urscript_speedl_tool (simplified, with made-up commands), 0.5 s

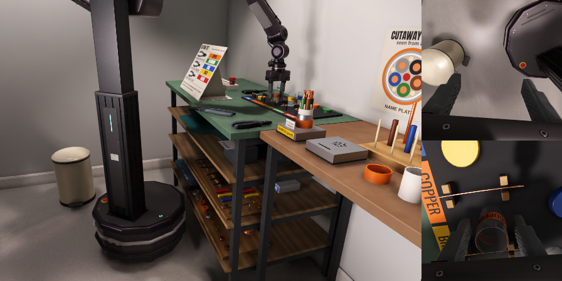R 328 290 1429, 0 100 0, 94 0 34, 52. L -561 207 1773, 0 100 0, 60 0 -80, 75. Base. Camera 1187, 1 35 94, 100 -2 0

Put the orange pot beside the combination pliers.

right: speedl(in_tool([0.000, 0.000, 0.012, 0.00, 0.00, 0.00]), a=5)
right: rq_move(141)
left: speedl(in_tool([0.000, 0.000, 0.000, 0.00, 0.00, 0.00]), a=5)
left: rq_move(81)
set_base([0.000, 0.000, 0.000])
